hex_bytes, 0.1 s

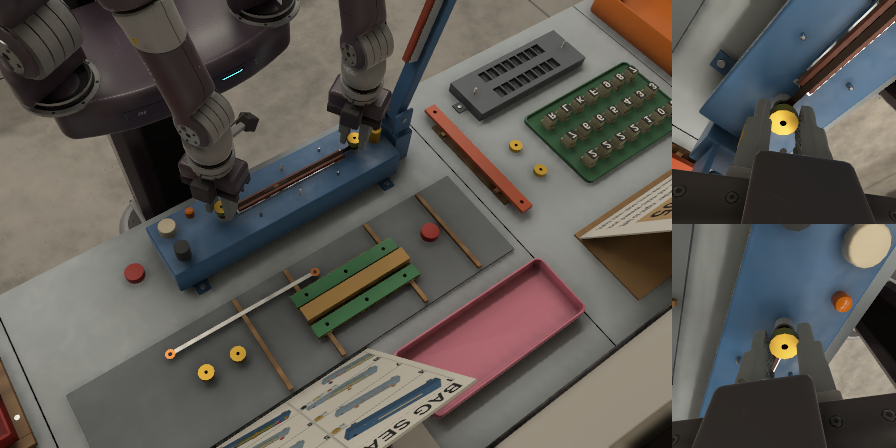R -149 881 554, -1 100 1, -93 -1 38, 25. L 74 882 707, -1 100 1, -92 -1 38, 24. Base. Camera 973, 4 86 51, 100 -5 0

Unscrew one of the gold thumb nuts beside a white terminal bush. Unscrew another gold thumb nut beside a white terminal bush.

80180480B7FF7FE82AFFF800800800800800800FFF800800800
